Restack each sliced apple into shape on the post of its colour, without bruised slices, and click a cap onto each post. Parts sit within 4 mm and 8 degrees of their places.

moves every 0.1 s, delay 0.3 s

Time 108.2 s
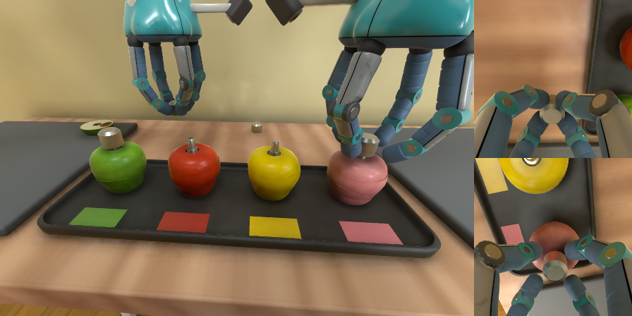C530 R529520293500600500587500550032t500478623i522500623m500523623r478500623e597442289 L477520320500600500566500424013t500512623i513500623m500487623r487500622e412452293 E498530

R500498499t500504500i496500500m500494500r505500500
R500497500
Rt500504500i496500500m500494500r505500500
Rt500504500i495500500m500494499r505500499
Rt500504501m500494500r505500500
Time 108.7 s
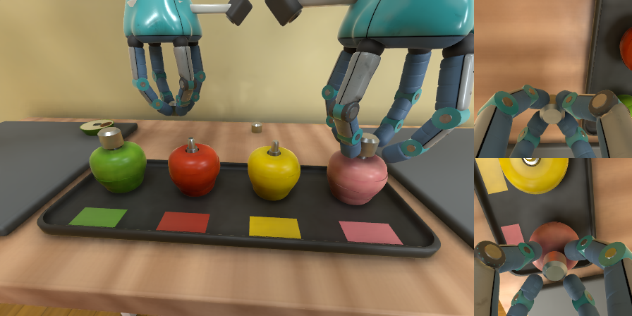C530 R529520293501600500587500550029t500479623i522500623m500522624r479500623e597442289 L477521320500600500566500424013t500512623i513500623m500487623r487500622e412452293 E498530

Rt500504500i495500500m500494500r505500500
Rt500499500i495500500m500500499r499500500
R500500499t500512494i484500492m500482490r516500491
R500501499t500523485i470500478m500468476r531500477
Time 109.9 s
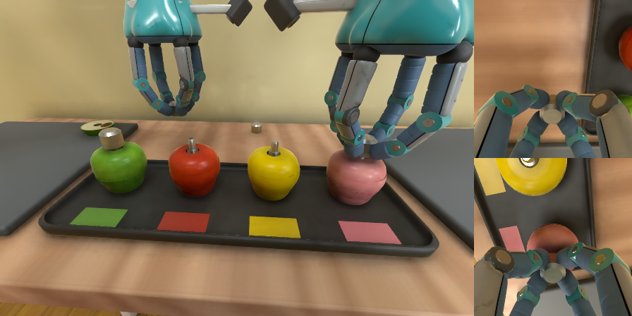C530 R529521294500600501587499549013t500487622i513500621m500513622r487500622e597443290 L477521320500600501566501424013t500512623i513500623m500487623r487500622e412452293 E498530

R500493499 Lm501531477
Lm502531478
R500493499 Lm502531478
Lm502531477
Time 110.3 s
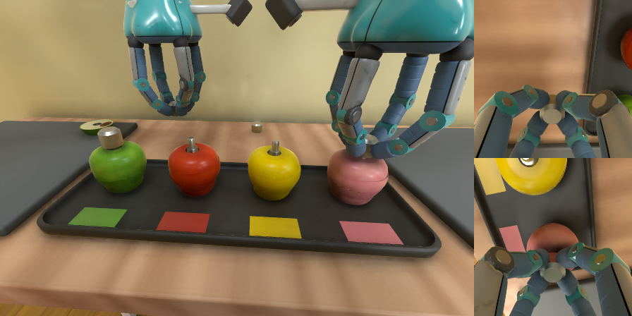C531 R529521294500600500587500549012t500487622i513500621m500513622r487500621e597442289 L477521320500600500566500424013t500512623i513500623m500487623r487500622e413452293 E498530

Lm502531477
Lm502531477
R500495499t500515491i479500487m500478486r522500487 Lm502531478
R500497499t500501500i499500500m500499500r501500500 Lm502531478
Rt500499500i501500500m500501500r499500500 L501498498m502531477
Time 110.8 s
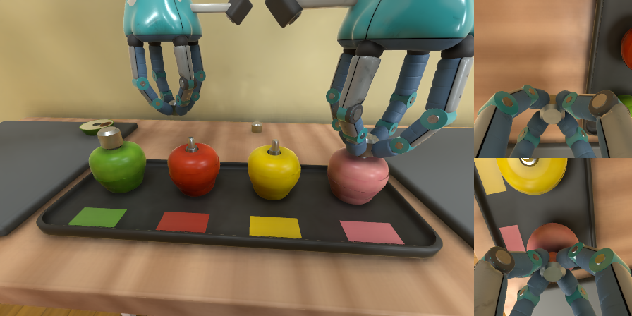C531 R529520294500600500587500550012t500487622i513500622m500513622r487500622e597442289 L477520320500600500566500424013t500512623i513500623m500487623r487500622e412452293 E498530

Rt500498499i502500499m500502499r498500499 L503497496499501500500m502531477
R500495499t500497499i503500499m500502499r498500499 L505495494m502531477
R500488499t500495499i505500499m500506499r495500499 L508493492500501500500t501478486m502531477
R508482498t500494501i505500501m500507500r494500500 L511491489t501478486m502531477
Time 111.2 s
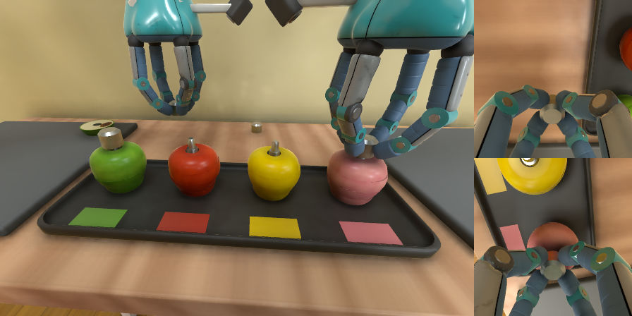C530 R529520294500600500587500550018t500484623i516500623m500515623r484500623e597442289 L478520320500600500565500424013t500512623i513500623m500487623r487500622e413452293 E498530

R521479496t500496501i504500501m500505501r495500501 L513489487500501500500t501478486m502531478
R534482495500499500500t500492501i509500501m500509501r491500501 L516488485500502500500t501478486m502531478
R543487494500497500500t500493501i509500501r492500501 L519489482t501478486m502531477
R547491493499495500500t500494500m500506500 L520492481500501499500t501478486m502531477e515491500
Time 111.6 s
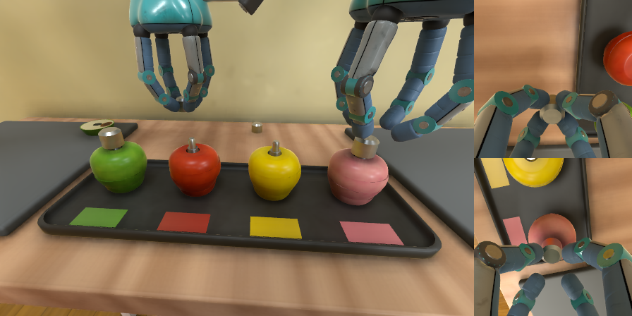C530 R532515293500600500587500549028t500479622i520500622m500521622r480500622e599440287 L482518316500600500564500423013t500512623i513500623m500487623r487500622e415451293 E498530

R548492494500493500500 L521494480500501499500t501478486m502531478e516492500
R547493494500492500500m500502500 L521495480500501500500t501478486m502531478
R544493494500492500500 L521497480500501500500t501478486m502531478
R535494495500493500500 L520498481500501500500t501478486m502531477
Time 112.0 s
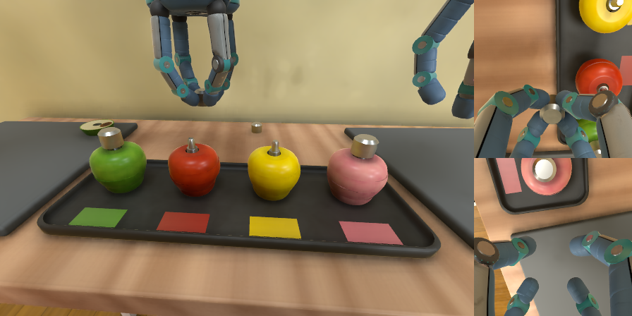C530 R550510291500600500584500554043t500472623i528500623m500528623r472500623e616439275 L490514309500600500563499422013t500512623i513500623m500487623r487500622e420448293 E498530

R524495497500494499500 L518498482500502500500t501478486m502531477
R514497498500496499500 L515498485t501478486m502531478
L512498488t501478486m502531478
L510498491500501500500t501478486m503531478
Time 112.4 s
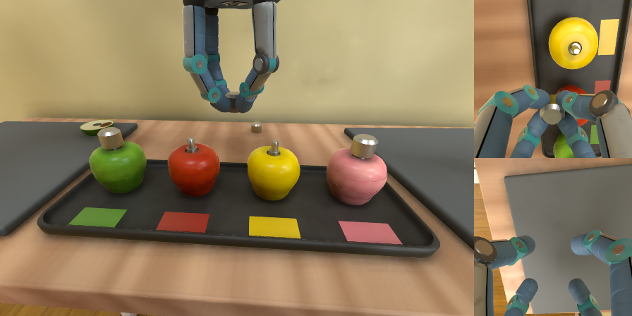C530 R566507289499600500578500562045t500471623i529500623m500529623r471500623e631441258 L498513302500600500562500421013t500512623i513500623m500487623r487500622e427446293 E498530

L507498493t501478486m503531478
L504499496t501478486m503531478
Lt501478486m503531478
Lt501478486m503531478
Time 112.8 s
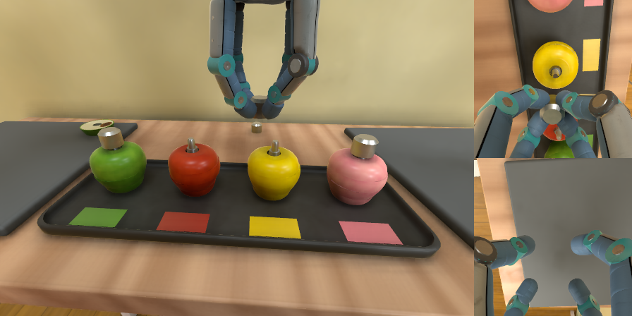C530 R570507289500600500576500565045t500471623i529500623m500529623r471500623e633442255 L504513296500600500560500420013t500512623i513500623m500487623r487500622e433445293 E498530

Lt501478486m503531478
Lt501478486m503531477
Lt501478486m503531477
L500499499t501478486m503531477
L503500498t501478486m503531478
L506501498t501478486m503531477
L507504498t501478486m503531477
L506507498t501478486m503531477
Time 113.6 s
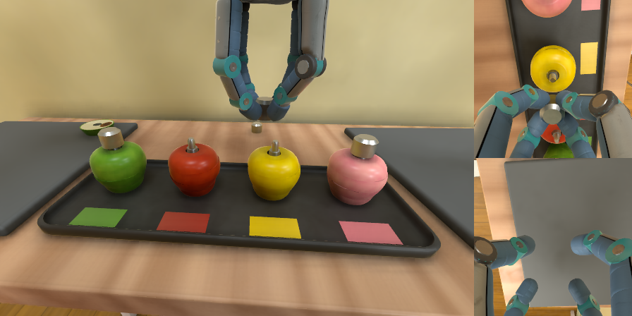C530 R570507289500600500576500565045t500471623i529500623m500529623r471500623e633442255 L504513295500600500560500420013t500512623i513500623m500487623r487500622e434445293 E498530

L504510499t501478486m503531477
L502511499t501478486m503531477
L500509499t501478486m503531477
L500507499t501478486i468500476m503531477
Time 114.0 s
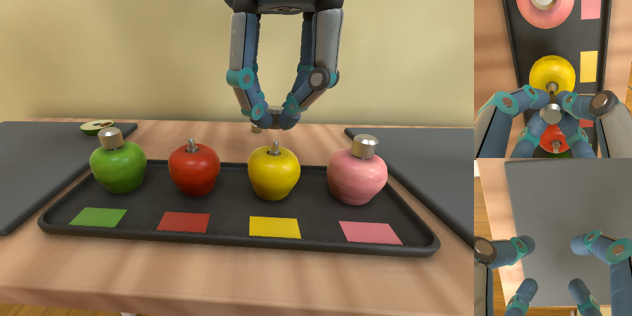C530 R570507289500600500576500565045t500471623i529500623m500529623r471500623e633442255 L507516295500600500560500420013t500512623i513500623m500487623r487500622e437447293 E498530

L500506499t501478486m503531477
L500507499t501478486m503531477
L500508500t501478486m503531477r528500479
L500511500t501477484i467500474m503533475r530500477
